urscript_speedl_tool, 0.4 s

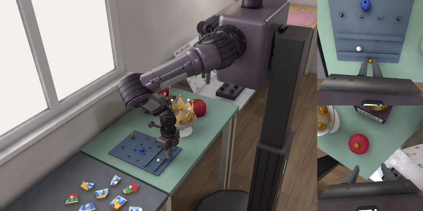R 218 784 1480, 0 100 0, -19 0 98, 66. L 1 929 1034, 0 100 1, 59 0 81, 14. Base. Camera 966, -3 54 84, 100 5 0

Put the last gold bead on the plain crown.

speedl(in_tool([0.000, -0.001, 0.000, 0.00, 0.00, 0.00]), a=5) # right
rq_move(103) # right
speedl(in_tool([0.096, 0.072, -0.168, 0.01, -0.01, 1.02]), a=5) # left
rq_move(230) # left
set_base([0.000, 0.000, 0.000])
